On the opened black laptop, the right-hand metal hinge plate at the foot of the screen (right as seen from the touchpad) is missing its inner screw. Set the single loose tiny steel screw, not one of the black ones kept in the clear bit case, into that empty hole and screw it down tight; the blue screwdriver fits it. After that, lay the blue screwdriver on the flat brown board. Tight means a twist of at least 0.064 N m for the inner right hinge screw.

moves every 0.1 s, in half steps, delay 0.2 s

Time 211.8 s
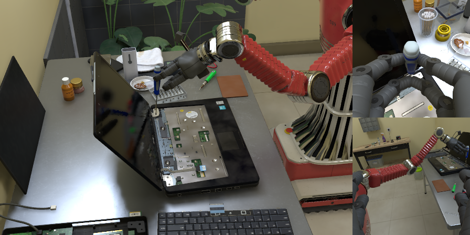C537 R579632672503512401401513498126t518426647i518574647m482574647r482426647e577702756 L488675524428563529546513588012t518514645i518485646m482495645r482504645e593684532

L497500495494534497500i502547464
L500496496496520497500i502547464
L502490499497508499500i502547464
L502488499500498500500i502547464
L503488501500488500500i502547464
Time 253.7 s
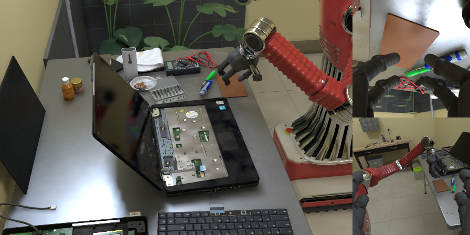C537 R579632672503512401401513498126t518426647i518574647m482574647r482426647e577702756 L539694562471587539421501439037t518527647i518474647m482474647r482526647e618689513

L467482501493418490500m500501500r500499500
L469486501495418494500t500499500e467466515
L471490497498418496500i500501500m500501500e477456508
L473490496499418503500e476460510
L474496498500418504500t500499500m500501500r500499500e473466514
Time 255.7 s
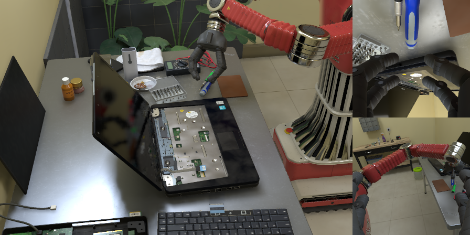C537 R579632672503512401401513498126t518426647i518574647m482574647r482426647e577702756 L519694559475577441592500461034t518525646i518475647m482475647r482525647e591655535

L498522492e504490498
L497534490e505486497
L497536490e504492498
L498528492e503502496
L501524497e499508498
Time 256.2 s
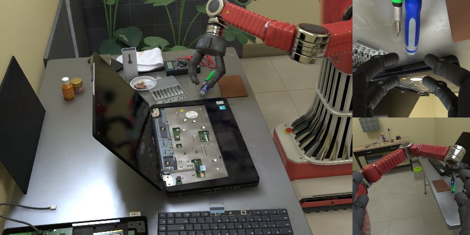C537 R579632672503512401401513498126t518426647i518574647m482574647r482426647e577702756 L518700558475576441592500461034t518525646i518475647m482475647r482525647e591653535

L500516500
L501508502
L503502501
hold
L502502499
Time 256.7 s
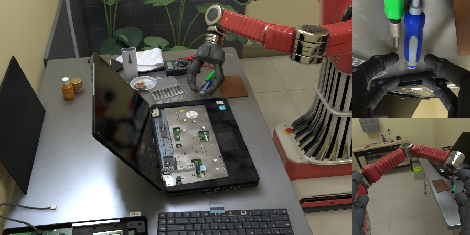C537 R579632672503512401401513498126t518426647i518574647m482574647r482426647e577702756 L518705557474576441592501461034t518525646i518475647m482475647r482525647e591654535

Li500501500
hold
L502500499
L502498499t500499500i500502500m500502500r500498500
Lt500495500i500505500m500505500r500495500
Lm500505500r500495500
Lt500496500i500505500m500505500r500495500
Lt500496500i500506500m500505500r500495500
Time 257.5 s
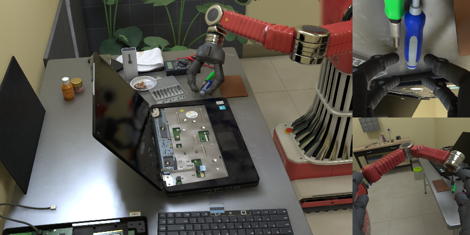C537 R579632672503512401401513498126t518426647i518574647m482574647r482426647e577702756 L518705557475577441592501461029t518522646i518477647m482478647r482522647e591654534

Lt500496500m500505500r500495500
Lt500496500i500506500m500505500r500495500
Lt500495500i500506500m500505500r500495500
Lt500501500i500503500m500505500r500495500
Lt500501500i500501499m500505500r500495500
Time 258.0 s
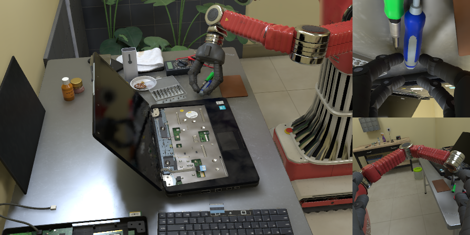C537 R579632672503512401401513498126t518426647i518574647m482574647r482426647e577702756 L518705557475577441592501461018t518516647i518482647m482485647r482515647e591654534

Lm500505500r500494500
Lm500506500r500494500
Lm500506500r500494500
Lt500494498i500509497m500508496r500492496
Lt500480491i500528487m500526484r500474484
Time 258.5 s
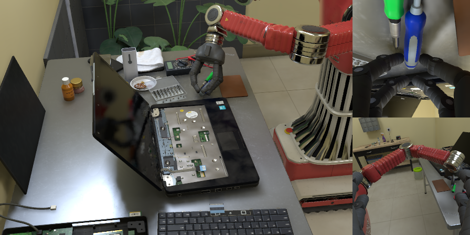C537 R579632672503512401401513498126t518426647i518574647m482574647r482426647e577702756 L518705557475577441592501461019t518517647i518482647m482493647r482507647e591654535

Lt500469482i500542472m500539468r500461468
Lt500473485i500538477m500535474r500465474
Lt500479490i500530484m500527482r500473482
Lt500485494i500523490m500520489r500479489
hold
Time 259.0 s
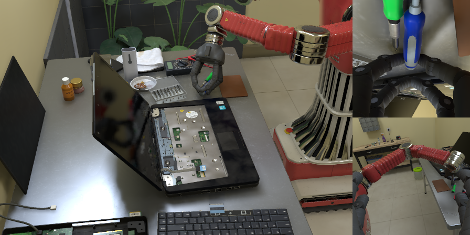C537 R579632672503512401401513498126t518426647i518574647m482574647r482426647e577702756 L518705557475577441592500461013t518514645i518485646m482495645r482504645e591654535

hold
hold
L503488501
L503478501
L504462500
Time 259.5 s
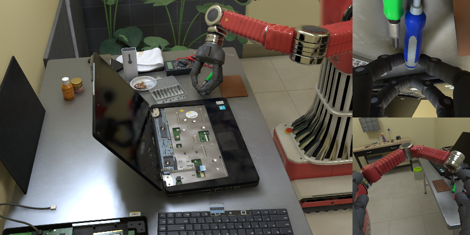C537 R579632672503512401401513498126t518426647i518574647m482574647r482426647e577702756 L518705557475577441592500461014t518515646i518485646m482495645r482505645e591654535

L511452499500496500500
L528452497500490500500e512462498
L547462496500484500500e519446501
L566478493500478500500e525444496
L575492492500472500500t501481491i500528486m500526485r500474484e526454493
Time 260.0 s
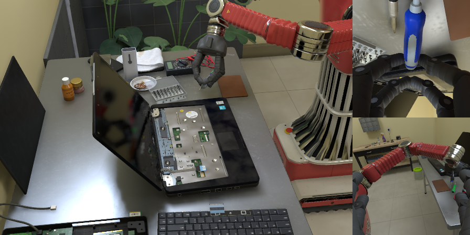C537 R579632672503512401401513498126t518426647i518574647m482574647r482426647e577702756 L522696556477577440594500465014t518515646i518485646m482495645r482505645e594646534

L573508493500472500500m500525486r500475485e524460494
L565516495499476498500m500525485r500474484e521462498
L549520495502484499500t500477489i500533482m500530481r500470480e514472502
L528524497502490499500t500474486i500537478m500534476r500466476e505488502
L511520499t499471483i500541473m500537471r500463471
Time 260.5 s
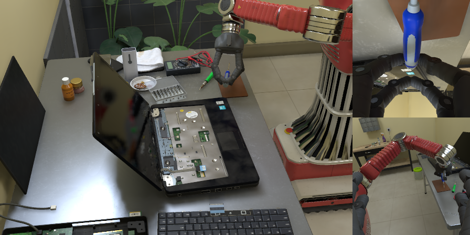C537 R579632672504512401401513498126t518426647i518574647m482574647r482426647e577702756 L540697555491576436599501487014t519514646i518485646m482495645r482505645e600636533

L505512502t500477488i500534481m500531479r500469479
L503506501t500483492i500526487m500523486r500477486
Lt500485494i500524489m500520489r500479488
hold
hold
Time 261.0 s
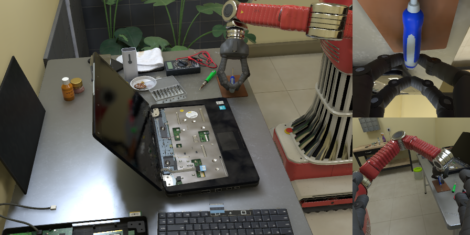C537 R579632672503512401401513498126t518426647i518574647m482574647r482426647e577702756 L542701555492577436599501489014t519514646i518485646m482495645r482505645e600636533

hold
hold
L503496501
hold
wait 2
L500498500
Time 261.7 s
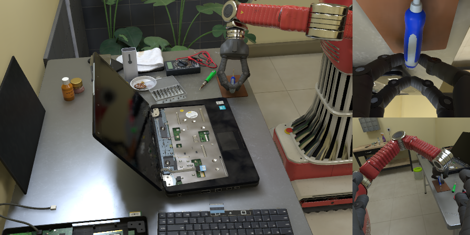C537 R579632672503512401401513498126t518426647i518574647m482574647r482426647e577702756 L542701555492577436599500489014t518515646i518485646m482495645r482505645e600636533

L500502500
L502506499
L503508501
L503506501
L503504501
L502500499
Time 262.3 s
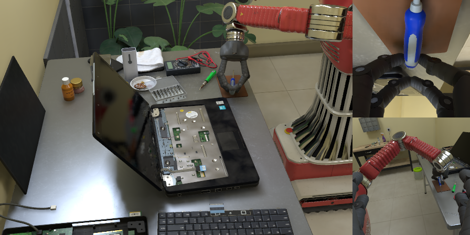C537 R579632672503512401401513498126t518426647i518574647m482574647r482426647e577702756 L542703555492577436599500489014t518515646i518485646m482495645r482505645e599637533

Lt500488495i500518493m500516492r500484492
Lt500496499i500506498m500506498r500494498
Lt500501500i500499500m500499500r500501500
hold
Lt500501499
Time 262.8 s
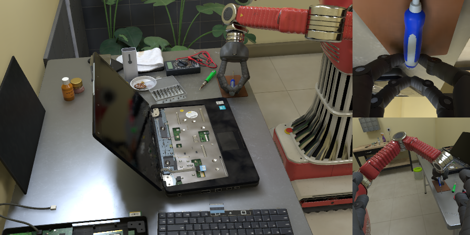C537 R579632672503512401401513498126t518426647i518574647m482574647r482426647e577702756 L542703555492577436599500489016t518516647i518484646m482494646r482506646e599637533

Li500500499m500500499r500500499
Lt500503500i500498500m500498500r500502500
Lt500507500i500493500m500491500r500509500
Lt500510501i500489501m500484501r500516501
Lm500484501r500516501
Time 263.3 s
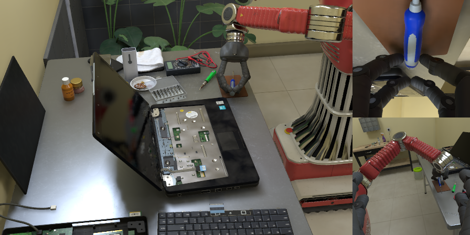C537 R579632672503512401401513498126t518426647i518574647m482574647r482426647e577702756 L542703555492577436599500489023t518520646i518481646m482491646r482509646e599637533

Lt500504500i500495500r500512501
Lt500500499i500499500m500494500
Lt500499500i500501500r500503500
hold
Li500501500
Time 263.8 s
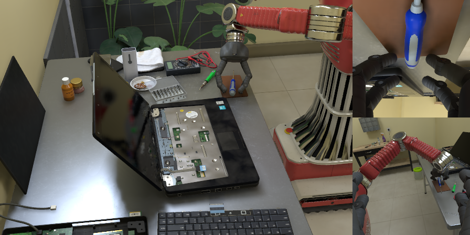C537 R579632672503512401401513498126t518426647i518574647m482574647r482426647e577702756 L542703555492577436599500489037t518526646i518473647m482474646r482526647e599637533

hold
hold
hold
L501488502t500503500i500497500m500497500r500503500
L503478501t500507500i500494500m500493500r500507500
L502460499500502500500i500494500
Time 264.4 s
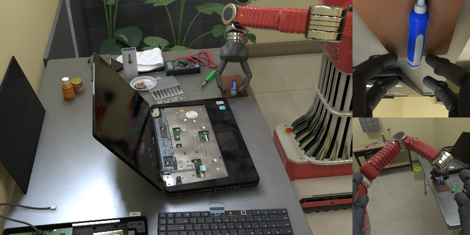C537 R579632672503512401401513498126t518426647i518574647m482574647r482426647e577702756 L542703555492577436599500489037t518526647i518474647m482474646r482526647e599637533

L504444498498504501500
L509428495495512503500
L518416491490524503500e542464485
L524408485488534504500e557462475
L526404484487540505500e567468468
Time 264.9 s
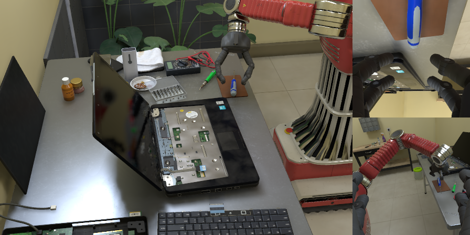C537 R579632672503512401401513498126t518426647i518574647m482574647r482426647e577702756 L542690554487575435598501482050t518533647i518468647m482467646r482533647e605631531

L527402483485544506500e573476462
L528412485485540506500
L521430489488530504500
L514454493492520502500
L505476497496510502500
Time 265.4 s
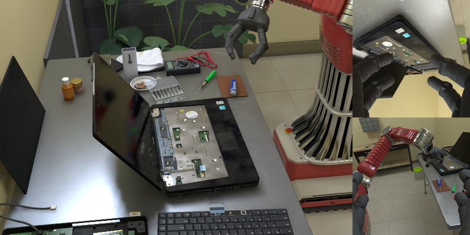C537 R579632672504512401401513498126t518426647i518574647m482574647r482426647e577702756 L548667550461566436586501449050t518533647i518467647m482467646r482533647e622626523

hold
hold
hold
L502498499
hold
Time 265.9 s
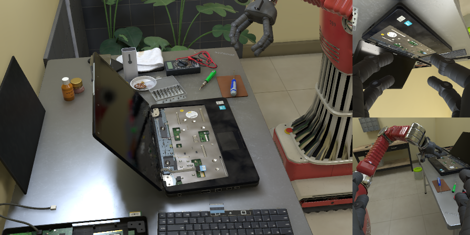C537 R579632672503512401401513498126t518426647i518574647m482574647r482426647e577702756 L549663550456564437583501444050t518533647i518467647m482467646r482533647e624626521

hold
hold
hold
hold
hold
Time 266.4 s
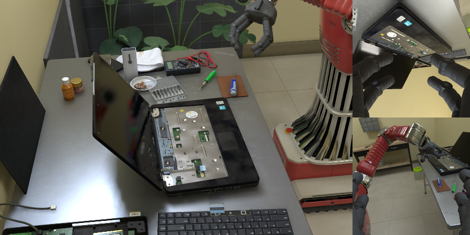C537 R579632672503512401401513498126t518426647i518574647m482574647r482426647e577702756 L549663550457564437583500444050t518533647i518467647m482467646r482533647e624626521

done
